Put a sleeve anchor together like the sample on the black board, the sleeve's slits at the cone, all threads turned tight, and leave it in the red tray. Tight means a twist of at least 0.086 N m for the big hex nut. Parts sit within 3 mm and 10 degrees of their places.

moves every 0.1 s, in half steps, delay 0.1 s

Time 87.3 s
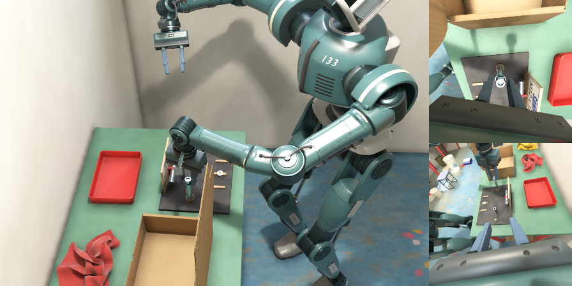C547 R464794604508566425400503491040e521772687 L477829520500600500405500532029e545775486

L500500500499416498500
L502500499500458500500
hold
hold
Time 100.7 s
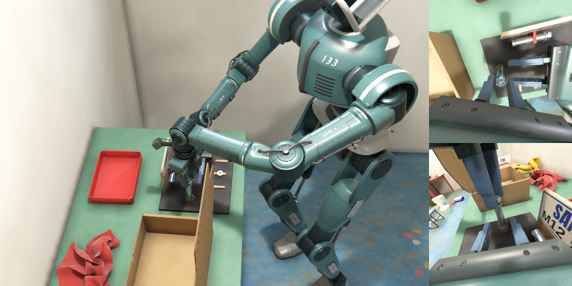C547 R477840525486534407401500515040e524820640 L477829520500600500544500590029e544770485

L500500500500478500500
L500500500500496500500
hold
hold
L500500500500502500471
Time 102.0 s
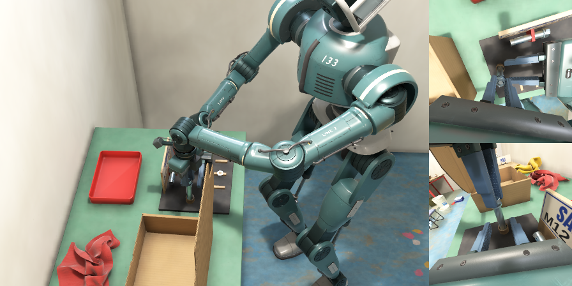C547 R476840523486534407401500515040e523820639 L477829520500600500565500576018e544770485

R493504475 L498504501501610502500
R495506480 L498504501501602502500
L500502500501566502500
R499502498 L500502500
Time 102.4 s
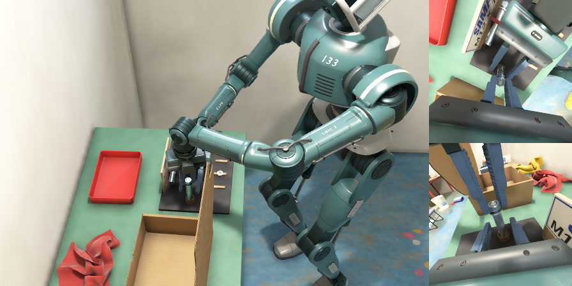C547 R475841518486534407401500515040e522820634 L477830520500600500599500511018e544768485

hold
hold
R500500500500500500460 L498502501500500500500
hold
hold
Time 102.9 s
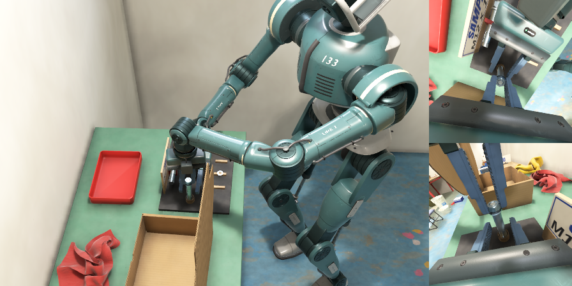C547 R475841518486534407401500515036e522821633 L477830520500600500600500506018e544768485

hold
hold
hold
L500502500500506500500
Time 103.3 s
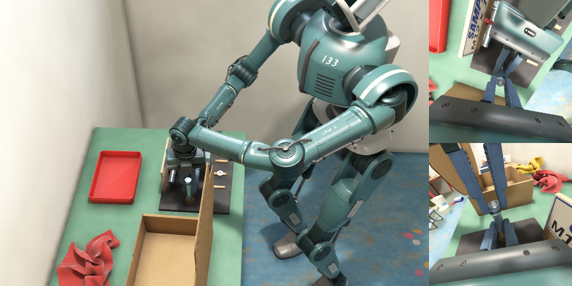C547 R475841518486534407401500515017e522821633 L477830520500600500600500506018e544768485

L500502500501520502500
L500504500501532502500
L500504500500536500500
L500504500500536500500
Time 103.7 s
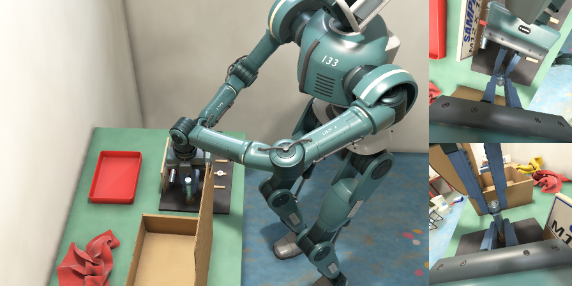C547 R475841518486534407401499515016e522821633 L477830520500600500600500493018e544768485

L500504500500536500500
L500502500500536500500
L500502500500536500500
L500502500501538502500
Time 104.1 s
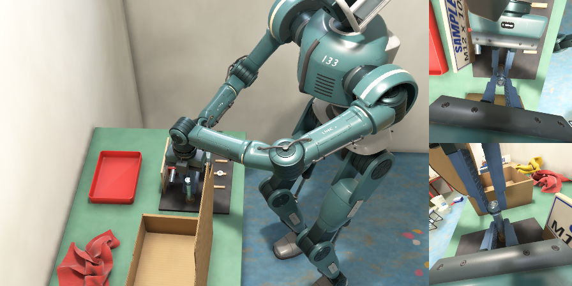C547 R475841518486534407401500515017e522821633 L477830520500600500595500468018e543768485

L500504500501538502500
L500502500500536500500
L500502500500536500500
L500502500500528500500
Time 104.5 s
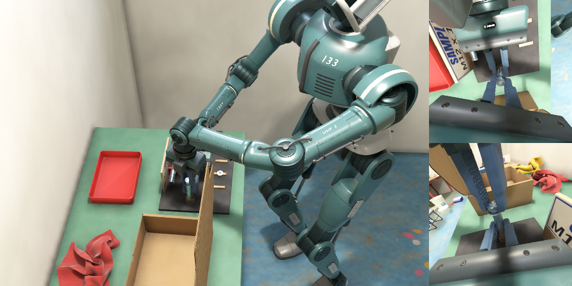C547 R475841518485534407401500515017e522821633 L477830520500600500583500445018e543767485

L500502500500514500500
hold
L500502500500502500500
hold
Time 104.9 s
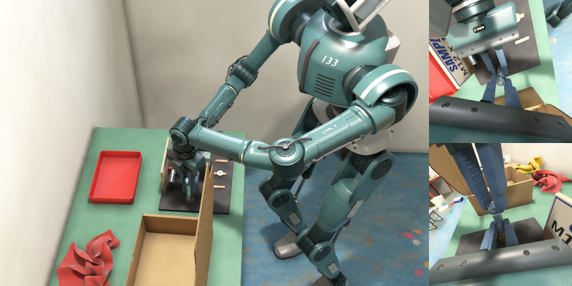C547 R475841518486534407401500515017e522821633 L477830520500600500576500434018e543767485

hold
L500502500500500500516
hold
hold
hold
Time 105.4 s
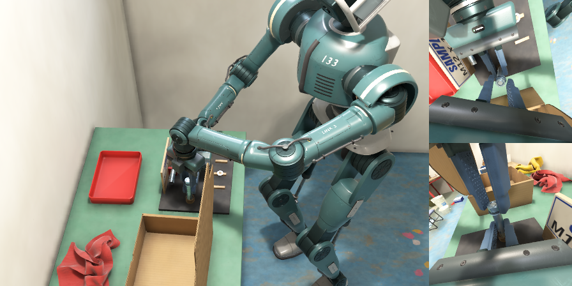C547 R475841518486534407401500515016e522821633 L477830520500600500575500434032e543767485

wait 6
L500494500
L500482500
L505462502
L513440506
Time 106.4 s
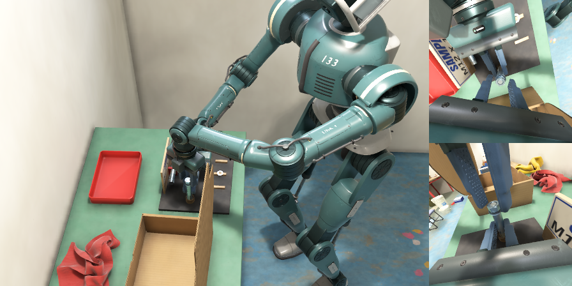C547 R475841518486534407401500515016e522821633 L477828520500600500575500434034e543766484

R500494500 L532426514
R498482501 L555424523e519476464
R498460501 L572430530e521480463
R498440501501498502500 L580436536
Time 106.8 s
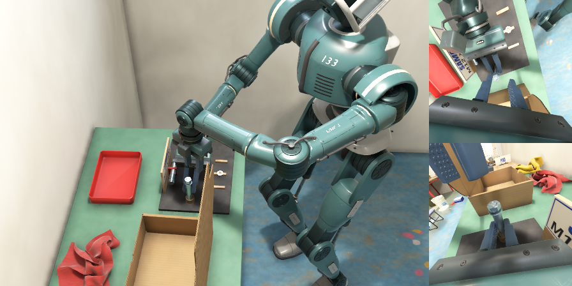C547 R475840518486534407401500515016e522820633 L484814523499600500576500434034e546760479

R498434501506492506500 L583446537501502497500
R499442503513484514500 L578456534
R498450505517478519500 L565470528
R494452506518476521500 L545482520
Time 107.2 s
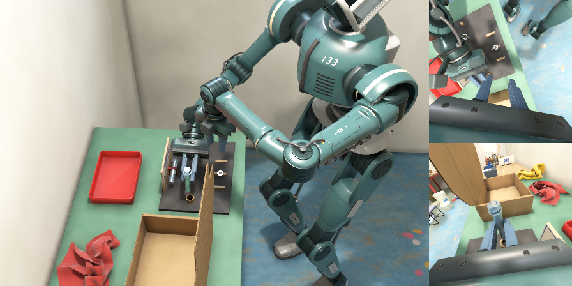C547 R475827518490538408401494509016e516816634 L501802530499600500575500434034e550756473

R490454508520474521500 L525490510
R487456511520474521500
R481458513520474521500
R478460516520476521500
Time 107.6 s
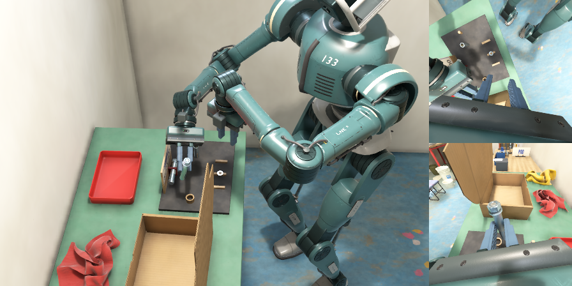C547 R473817520499551414403479488016e505807633 L507799533500600500575500434034e551755471

R472464518520476521500 L501500502
R467472520520476521500
R460478525520476521500
R456484526518476521500
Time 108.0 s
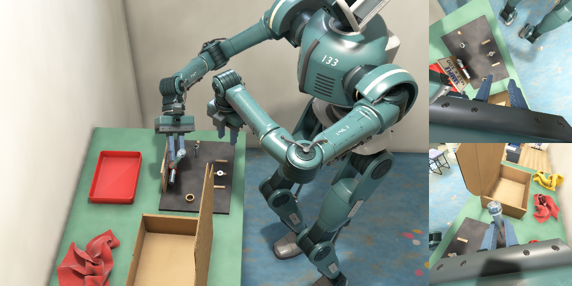C547 R467810524506564423411467467016e496797630 L507799533500600500575500434034e551755472

R454492527518476521500
R454498527521476522500
R454504527521476522500
R454510527520476521500
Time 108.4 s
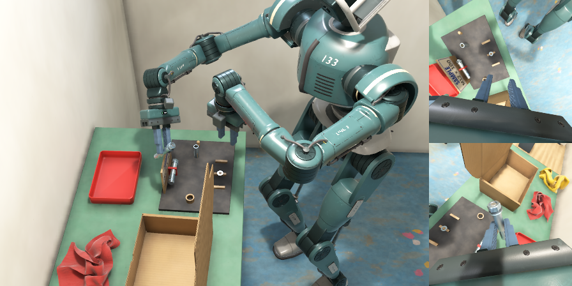C547 R458808529507575434425460446016e491788627 L507799533500600500575500434034e551755472

R452514527520476521500
R454516527520474521500
R456520526520474521500
R454522527520476521500
